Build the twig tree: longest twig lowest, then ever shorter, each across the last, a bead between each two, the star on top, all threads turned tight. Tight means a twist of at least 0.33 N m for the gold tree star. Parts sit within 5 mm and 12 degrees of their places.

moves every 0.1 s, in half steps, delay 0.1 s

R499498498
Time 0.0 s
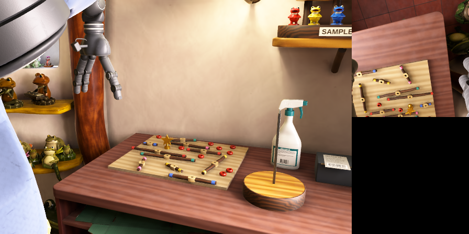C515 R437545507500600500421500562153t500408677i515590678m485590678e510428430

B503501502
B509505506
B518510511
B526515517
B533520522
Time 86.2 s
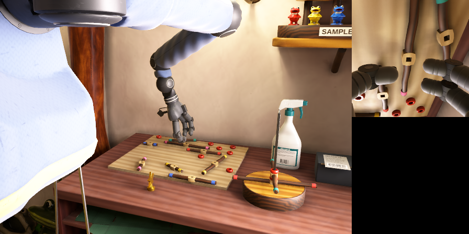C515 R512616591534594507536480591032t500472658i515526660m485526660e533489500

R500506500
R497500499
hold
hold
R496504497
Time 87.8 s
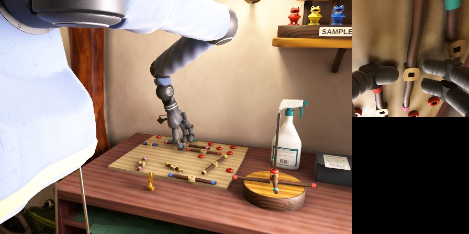C515 R512623591535594507537480591027t500475658i515524660m485525660e531494501

Rt500503500i500495500m500495500
Ri500495500m500495500
Rt500502500i500495500m500495500
Rt500503500i500495500m500495500
Rt500499500i500501500m500495500
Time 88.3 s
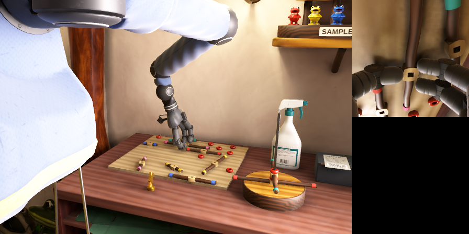C515 R512623591535594507537480591016t500479658i515518660m485517660e531494501

Rt500500499i500499499m500499499
Rt500502498i500498498m500498498
R498496496i500498499m500499498
R500488496t500502500i500498500
R502478495m500498499
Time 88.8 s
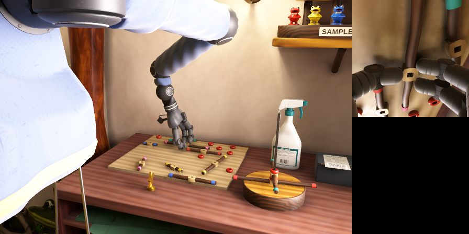C515 R512623590535594507537480591016t500479658i515517659m485517660e531494501

R505466488
R510454479t500502499e523468488
R518444466500498500500
R526438455500496500500t500503499i500498499m500497499e545440474
R536436439498494501500
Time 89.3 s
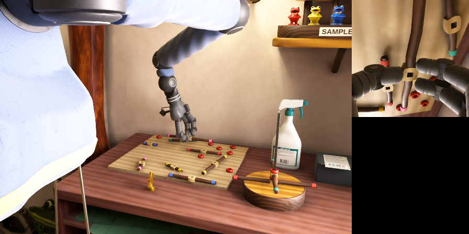C515 R516612585535593508535479591015t500479658i515516660m485517660e538486497

R541430432498494501500e564434454
R545434425498496501500t500503499i500497499e566440446
R544434423498496501500e567444438
R545438421498496501500e557426439
R546438420498496501500e551426438
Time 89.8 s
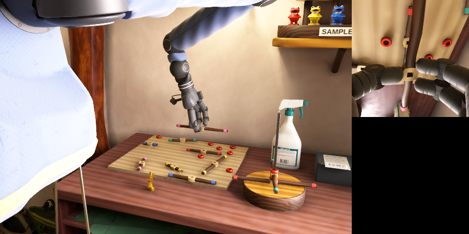C515 R528594565534594510530479593015t500479659i515516660m485517660e557468483

R548440419e555446431
R550444418498498501500e561462421
R550444418e557466419
R550444418e554468416
R548444419497500499500e554472412
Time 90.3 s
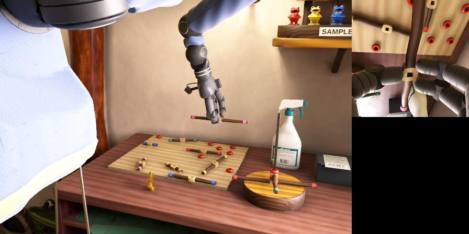C515 R542579543533594512528479594015t500479659i515516660m485517660e573451461

R548444419497498499500e550474409
R550444418e545476407
R550444418e544478401
R549442421e540480398
R549442421499498498500e536484396
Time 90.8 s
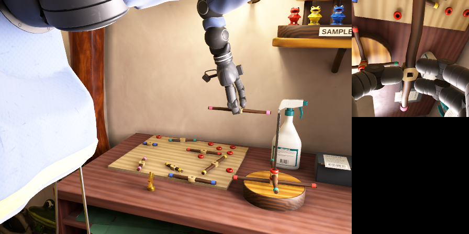C515 R556564520533594512527479594015t500479659i515516660m485517660e586443435

R551444420e533490393
R552446422497500499500e531496390
R550454422497500499500e525502395
R548464428e519506402
R540478437497500499500e510492418
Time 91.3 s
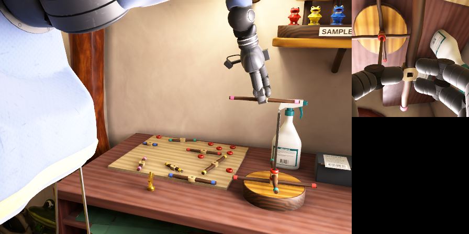C515 R571551499533593512525479594015t500479659i515516660m485517660e595440404

R532488448e505488435
R520492465
R511496478
R505498488
hold
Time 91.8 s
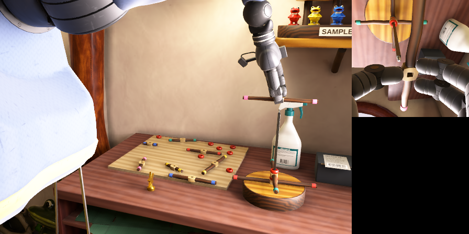C515 R578549488533594511525480595015t500479659i515516660m485517660e597439388

hold
hold
R492498493500498500500
R491504487500496500500
R491512487502496499500
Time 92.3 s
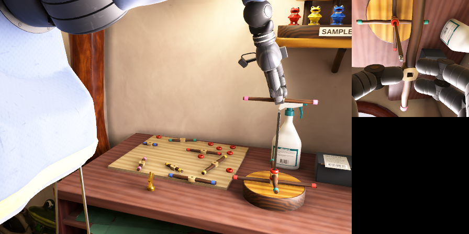C515 R578549487533594511524480595015t500479659i515516660m485517660e597439387

R493518490502496499500
R495518496
R495518498
R496514500
R497512499
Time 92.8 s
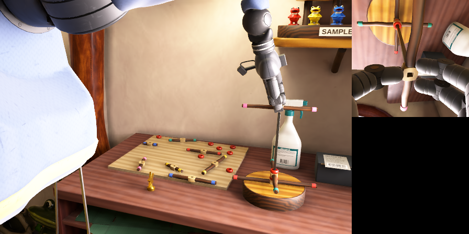C515 R577555485533593513522479595015t500479658i515516660m485517660e598443386

R497510499e503508496
R496508497e501504497
hold
R496498500
hold
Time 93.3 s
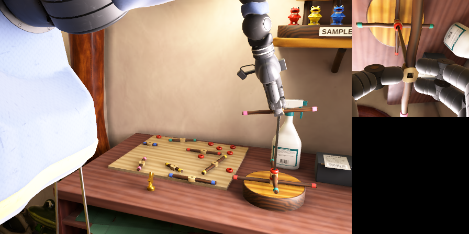C515 R577557485533593513522479595015t500479659i515516660m485517660e598443387

hold
R496506500
R496516500
R496530500
R495544498
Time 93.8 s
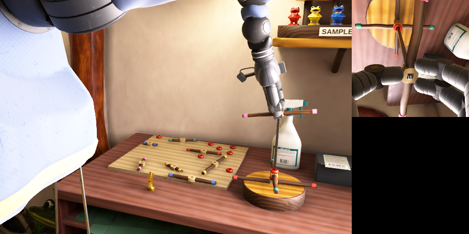C515 R577560485533593513522479595014t500479659i515515659m485517661e598444387

R495560498e507532510
R495570498e505532518
R495570498497500490500e499522550
R493568499496502479500e495520581
R493570499496502479500i500500501m500495497e491526588
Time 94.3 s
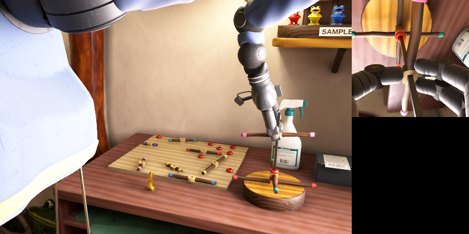C515 R577578486538592511521479595014t500479659i515514659m485517661e599450396

R493574499497502486500e494534571
R496570497498500492500e497538547
R497560495e499538528
R497548495e502534512
R498538496
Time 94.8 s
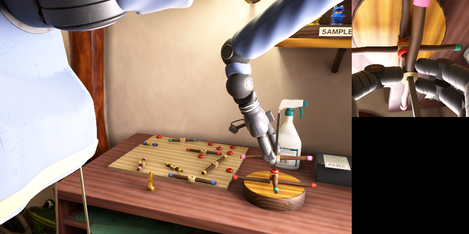C515 R577597485546588509520480596015t500479659i515516660m485517661e597457414

R496526497
R496518497e507528487
Re508528485
hold
hold
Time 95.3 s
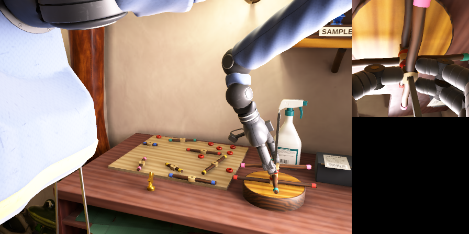C515 R577602485546588509520480596015t500479659i515516661m485518661e598464415

hold
R496498497t500502499i500499499m500496498
Rt500501500m500499500
Rt500499500i500501500m500501500
Rt500497500i500502500m500502500
R499498498t500496500i500504500m500504500
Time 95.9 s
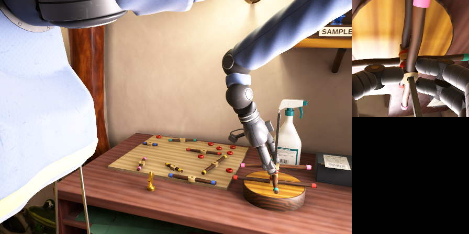C515 R576603485546588509520479596016t500479659i515516660m485518661e598464415

R497496499t500495500i500504500m500505500
R492492502t500495500i500509500m500507500
R485484506i500507500m500505499
R476478510501498502500
R468472516501496502500
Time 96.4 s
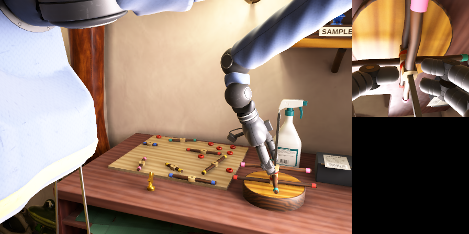C515 R575602486546588509520480596030t500473659i515524660m485525661e597463416

R459468526499494503500e491482522
R454466537496492506500e488478529
R458474558496486513500e491486518
R463488577494482519500e493494517
R465506585492482524500
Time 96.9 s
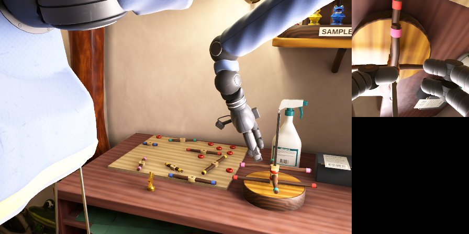C515 R565595495540591511514482597032t500472659i515526660m485526660e595458422

R464524584491482527500
R459538577495480525500
R456548568499480525500e494540528
R462554553500480522500e499552516
R469558541502480517500e505574502
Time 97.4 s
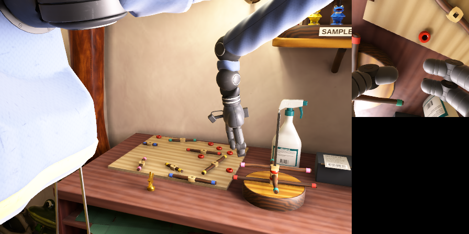C515 R554603517517598510499490600032t500472659i515526660m485526660e592463432

R481556523502486512500e507570496
R489546513502490508500
R494532505502494504500
R495526498503496501500
R497508499
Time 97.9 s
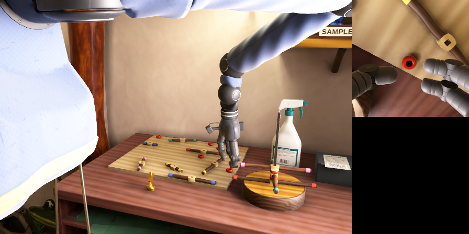C515 R549617524506599511488490599032t500472659i515526660m485526660e592476435

R499500498
hold
hold
R499504498
R500510500498500501500
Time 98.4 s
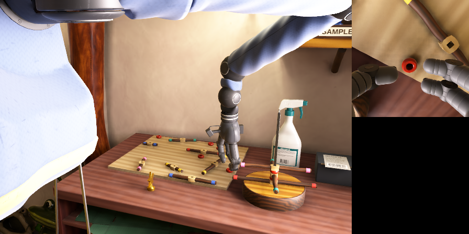C515 R549618524506599512487489599032t500472659i515526660m485526660e592478434

R500516500
R500518500
R499516498
R497510499
hold
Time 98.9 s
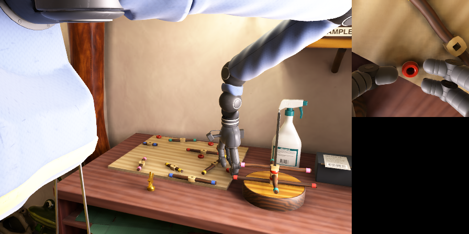C515 R550623525505599511487490599032t500472659i515526660m485526660e592481435

hold
hold
Rt500507500i500495500m500495500
hold
Ri500495500m500495500
Rt500503500i500495500m500495500
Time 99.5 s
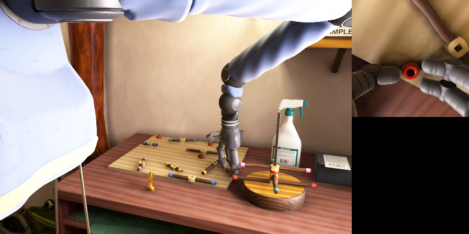C515 R550624525505599511487490599024t500477659i515523660m485523660e591481435

Ri500495500m500495500
Rt500502500i500495500m500495500
Rt500503500i500495500m500495500
Rt500504500i500495500m500495500
Rt500500499i500499499m500500499
